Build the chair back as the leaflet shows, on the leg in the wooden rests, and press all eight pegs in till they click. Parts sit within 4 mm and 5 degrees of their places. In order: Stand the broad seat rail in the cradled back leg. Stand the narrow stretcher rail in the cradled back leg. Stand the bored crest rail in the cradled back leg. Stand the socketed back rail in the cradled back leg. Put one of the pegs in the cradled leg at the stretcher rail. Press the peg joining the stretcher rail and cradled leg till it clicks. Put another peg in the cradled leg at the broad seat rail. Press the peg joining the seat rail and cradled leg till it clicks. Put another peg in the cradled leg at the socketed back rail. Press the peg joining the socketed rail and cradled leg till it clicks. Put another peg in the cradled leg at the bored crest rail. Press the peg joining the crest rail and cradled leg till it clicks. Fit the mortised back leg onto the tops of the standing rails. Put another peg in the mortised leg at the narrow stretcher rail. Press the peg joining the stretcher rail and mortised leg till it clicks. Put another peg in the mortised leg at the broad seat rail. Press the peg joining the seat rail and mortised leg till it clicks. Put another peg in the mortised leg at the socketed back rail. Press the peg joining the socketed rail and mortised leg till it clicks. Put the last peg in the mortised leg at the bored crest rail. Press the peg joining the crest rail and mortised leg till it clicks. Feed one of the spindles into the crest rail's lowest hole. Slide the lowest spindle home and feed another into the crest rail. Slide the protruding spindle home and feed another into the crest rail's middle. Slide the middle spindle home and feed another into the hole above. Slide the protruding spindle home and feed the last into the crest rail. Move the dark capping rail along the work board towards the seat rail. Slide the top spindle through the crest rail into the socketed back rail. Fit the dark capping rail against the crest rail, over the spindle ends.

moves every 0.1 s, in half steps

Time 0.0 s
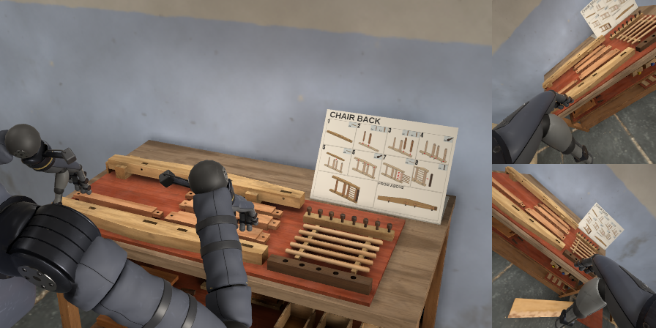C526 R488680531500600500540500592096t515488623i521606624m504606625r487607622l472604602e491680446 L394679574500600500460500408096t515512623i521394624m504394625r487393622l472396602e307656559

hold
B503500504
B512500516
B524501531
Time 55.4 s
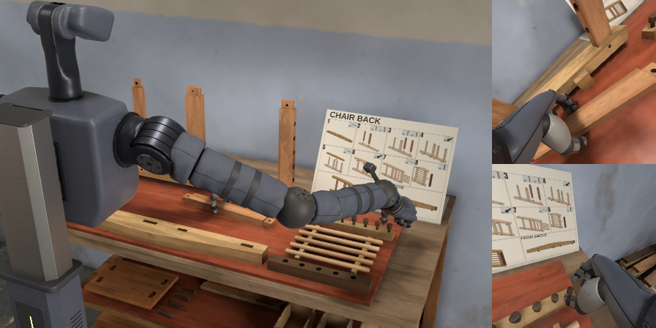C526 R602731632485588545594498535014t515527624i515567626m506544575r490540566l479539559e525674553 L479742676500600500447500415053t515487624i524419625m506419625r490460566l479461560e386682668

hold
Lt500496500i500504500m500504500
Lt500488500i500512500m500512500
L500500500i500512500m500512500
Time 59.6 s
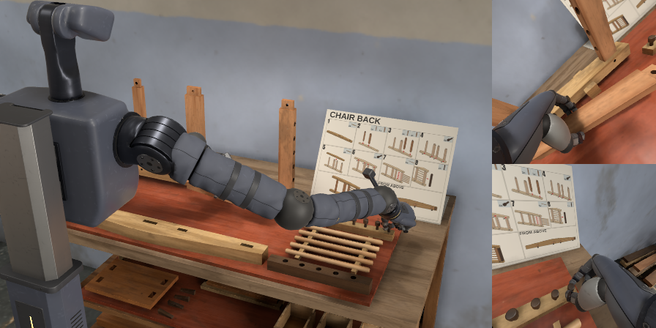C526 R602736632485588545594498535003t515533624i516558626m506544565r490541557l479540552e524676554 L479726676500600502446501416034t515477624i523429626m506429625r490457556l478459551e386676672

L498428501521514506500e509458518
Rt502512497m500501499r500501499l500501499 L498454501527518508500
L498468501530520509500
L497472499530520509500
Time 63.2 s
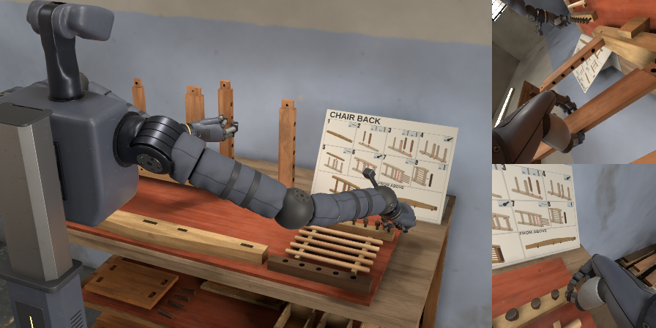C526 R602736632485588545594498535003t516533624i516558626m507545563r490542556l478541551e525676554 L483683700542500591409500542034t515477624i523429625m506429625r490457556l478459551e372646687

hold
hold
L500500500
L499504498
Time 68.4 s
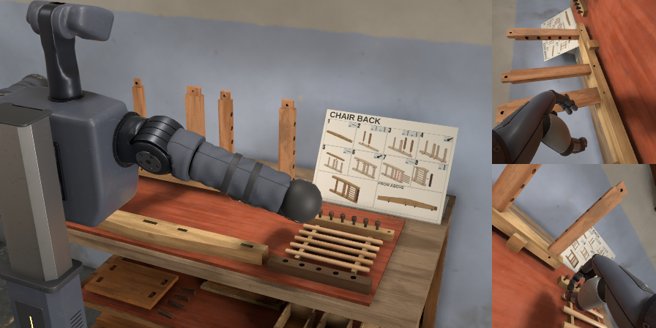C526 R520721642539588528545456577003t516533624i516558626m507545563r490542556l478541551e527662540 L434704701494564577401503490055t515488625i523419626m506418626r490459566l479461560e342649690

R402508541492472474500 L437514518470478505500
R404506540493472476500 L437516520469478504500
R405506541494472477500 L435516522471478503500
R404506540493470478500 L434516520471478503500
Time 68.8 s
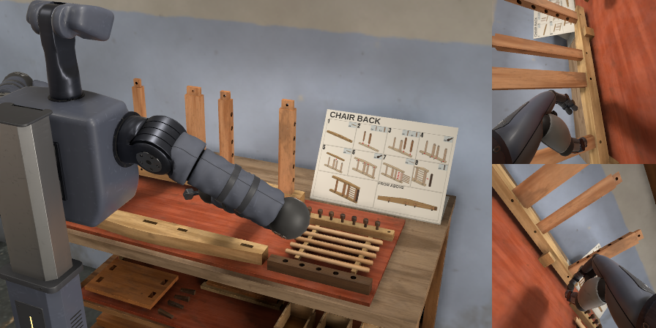C526 R499722651548581532519454587003t516533624i516558626m507545563r490542556l478541551e522679550 L419708705481579558404496474055t515488625i523419626m506418626r490459566l479461560e331647688

R406506539492470477500 L436516519469478504500e455480489
R407506538493472476500 L435516522470478505500
R408506539494472477500 L433516523471478503500
R407506540494470477500e467538563 L429518523471478500500
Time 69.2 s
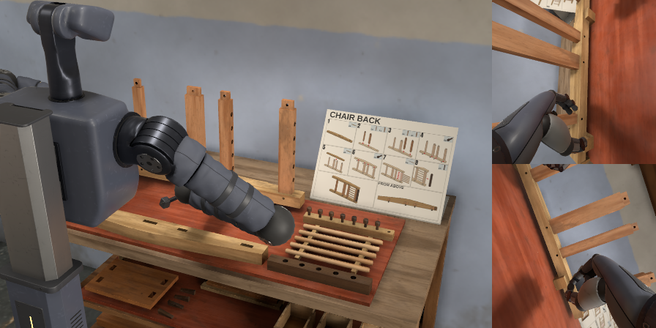C526 R479723660555574539492458590003t516533624i516558626m507545563r490542556l478541551e515691562 L404712709471589534409486460055t515488625i523419626m506418626r490459566l479461560e320644685

R406506539493470476500e467530565 L423520522469478497500
R406506539492470477500e464528565 L419520523470478491500
R407506538493470478500e461524564 L417520524472480487500
R407506538493470478500e461520564 L415522523473482484500
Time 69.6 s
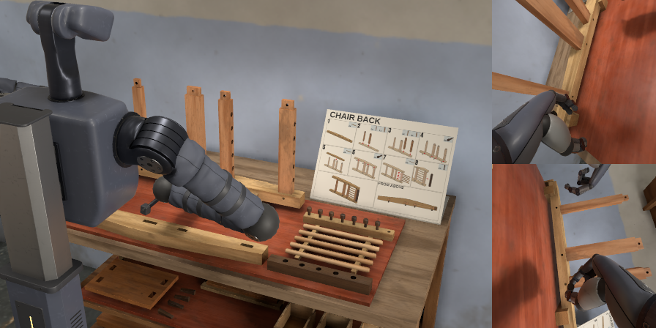C526 R458724669558566548464467588003t516533624i516558626m507545563r490542556l478541551e507697577 L386717713474596509415482450055t515488625i523419626m506418626r490459566l479461560e305643678

R407506538494470477500e458514566 L413522524475484481500
R407506538494472477500e456510568 L413522524479484476500
R407504538493472478500e454506569 L415524520480484473500
R408504539493470478500e453500567 L417522519480486470500
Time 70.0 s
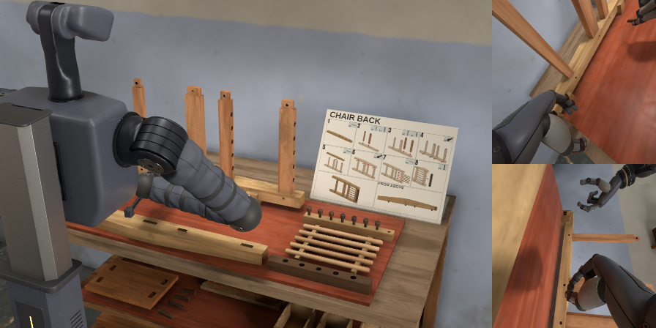C526 R437725678557558557441480579003t516533624i516558626m507545563r490542556l478541551e497700592 L368723717493599490419489443055t515488625i523419626m506418626r490459566l479461560e292643667

R410506538493470478500e452496565 L420522520483486471500
R409506536493470478500e449490565 L426520518487488473500
R410506538492470477500e448486566 L440516514489490476500
R408504539493470476500e444482564 L457510512492492484500
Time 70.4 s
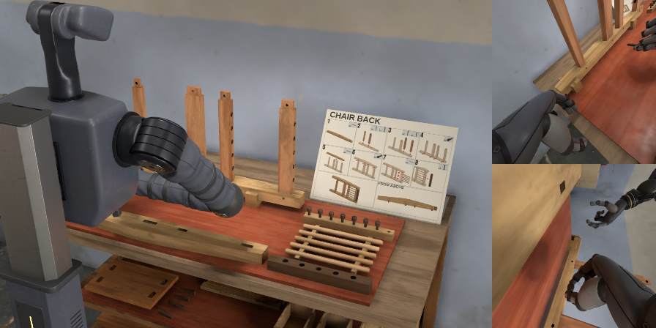C526 R417727687554552567423497564003t516533624i516558626m507545563r490542556l478541551e485698607 L354727720513597481423498436055t515488625i523419626m506418626r490459566l479461560e285645660

R408504539494470477500e442478560 L476506507496496491500
R410506538493470478500e441474559 L491502501
R424510548492474481500 L499500498499498498500
R449518568494478484500e449478539
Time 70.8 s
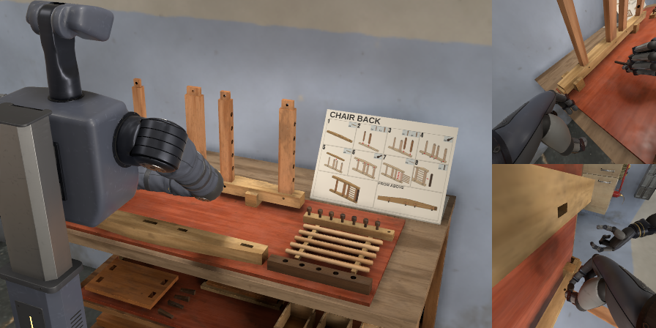C526 R399728698547547575413514547003t516533624i516558626m507545563r490542556l478541551e472693620 L352727721517597480424500435055t515488625i523419626m506418626r490459566l479461560e284645659

R479528581495484489500
R513532580
R529526569500496500500
R528518549
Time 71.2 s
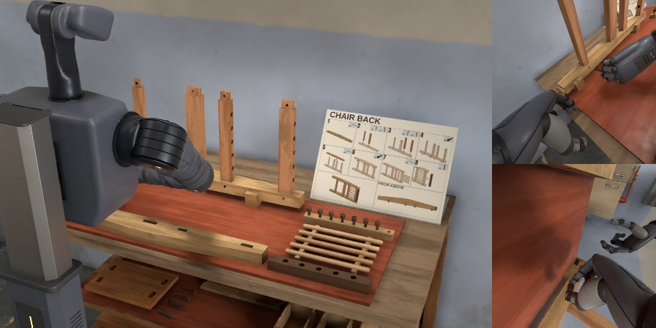C526 R401734714545546577411518541003t516533624i516558626m507545563r490542556l478541551e465689625 L352727721517597480424500435055t515488625i523419626m506418626r490459566l479461560e284645659

R517508529
R508502512 L500500500
hold
R503500501
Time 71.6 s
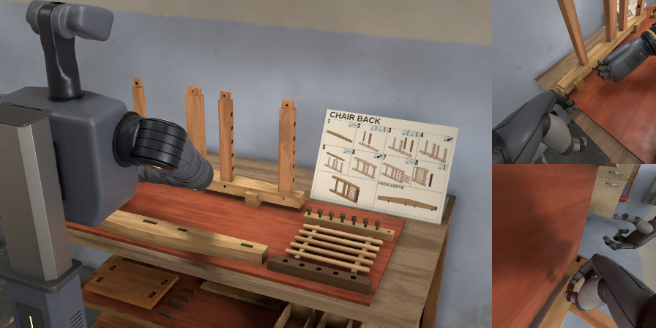C526 R402735717545546577411518541003t516533624i516558626m507545563r490542556l478541551e465688625 L352727721517597480424500435055t515488625i523419626m506418626r490459566l479461560e284645659

hold
hold
hold
R502500503
R504500509
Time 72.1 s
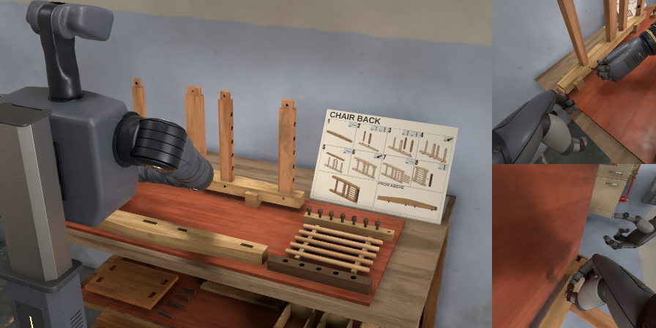C526 R403735718545546577411518541003t516533624i516558626m507545563r490542556l478541551e465688625 L352727721517597480424500435055t515488625i523419626m506418626r490459566l479461560e284645659

R505498511
R505500511
R504500509
R503500508t501513496i502489496r500501500
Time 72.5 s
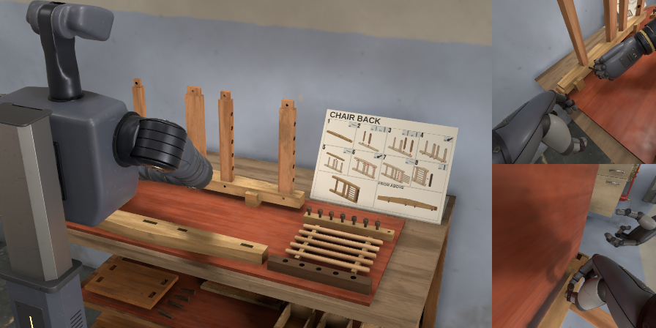C526 R404735720545546577411518541003t516533624i516558626m507545563r490542556l478541551e464688626 L352727721517597480424500435055t515488625i523419626m506418626r490459566l479461560e284645659

R504500507
R503500505
R502498503
hold
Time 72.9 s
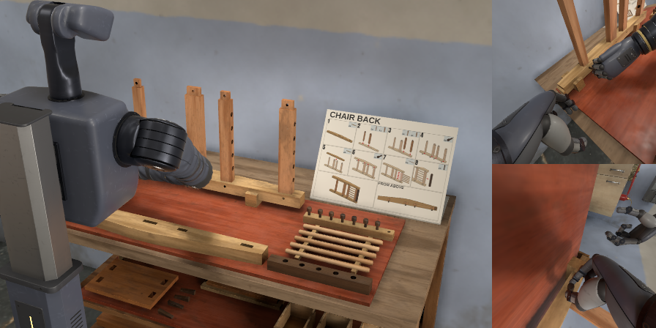C526 R404735721545546577411518541003t516533624i516558626m507545563r490543556l478541551e464687626 L352727721517597480424500435055t515488625i523419626m506418626r490459566l479461560e284645659

hold
R500500500
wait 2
R502500503t501514495i502486495
R506500508t501516494i502485494
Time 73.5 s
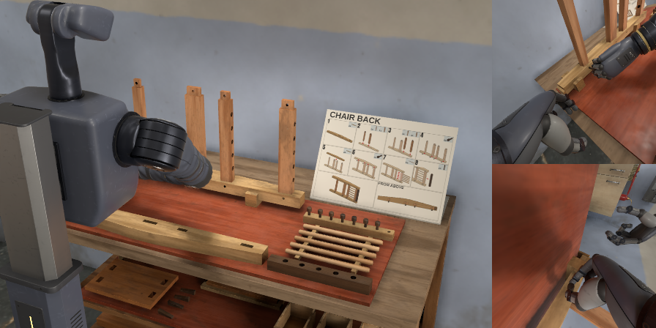C526 R404735722545546577411518541003t515534624i516558626m507545563r490543556l478541551e464687627 L352727721517597480424500435055t515488625i523419626m506418626r490459566l479461560e284645659

R506498513i502484494
R506498513
R506500513
R509500513
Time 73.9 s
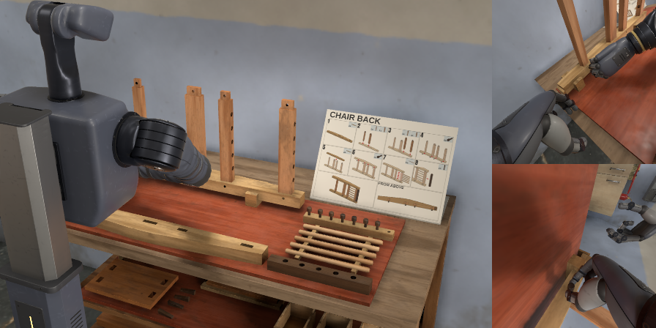C526 R405735724544546577411518541003t516534624i516558626m507545563r490543556l478541551e463686627 L352727721517597480424500435055t515488625i523419626m506418626r490459566l479461560e284645659

hold
hold
hold
hold
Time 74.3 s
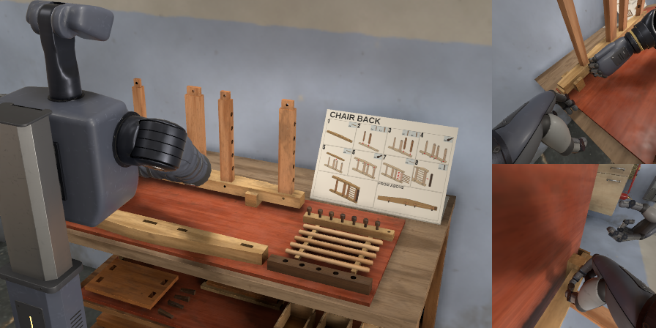C526 R406735725544546577411518541003t516534624i516558626m507545563r490543556l478541551e463686628 L352727721517597480424500435055t515488625i523419626m506418626r490459566l479461560e284645659

hold
R501500502t501511497i502489497
Rt500504499i500496499
Rt500499500i500501500
Rt500498500i500502500
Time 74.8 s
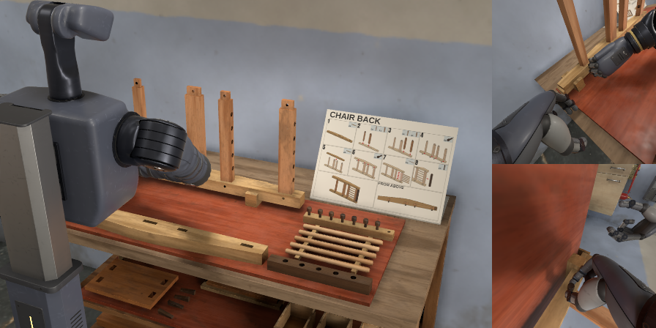C526 R406735725544546577411518541004t516533624i516559626m507545563r490543556l478541551e463686628 L352727721517597480424500435055t515488625i523419626m506418626r490459566l479461560e284645659

Rt500497500i500503500
Rt500496500i499504500
hold
R499500498t500499500i499504499m500500502r500498502l500499502
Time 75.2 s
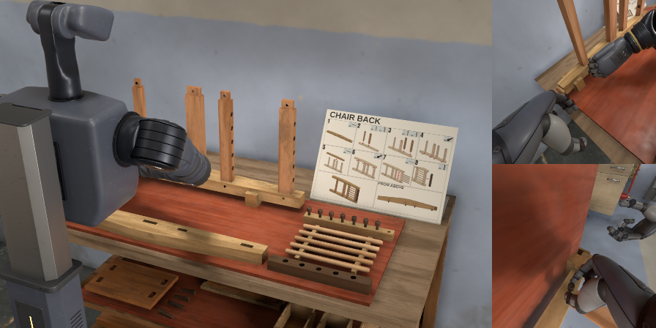C526 R406735725545546577411518541010t516529624i515563626m507545563r490543556l478541551e463686628 L352727721517597480424500435055t515488625i523419626m506418626r490459566l479461560e284645659

Rm500499507r500499504l500498505
Rm500499505r500497505l500499504
R499500496m500499507r500499506
R496500486m500500505l501499503
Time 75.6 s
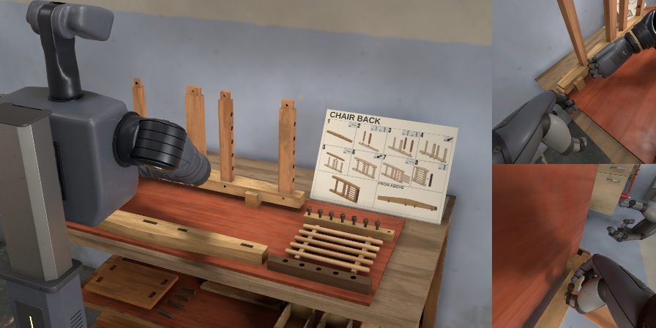C526 R406735725545546577411518541011t516529624i515566625m507544568r490540561l478540555e463686627 L352727721517597480424500435055t515488625i523419626m506418626r490459566l479461560e284645659

R492502477t499503500i500496500m500500506r500500505l501499505
R489502476t499504500
R491500479i501496500l500500502
R494500487t500503500i501495500
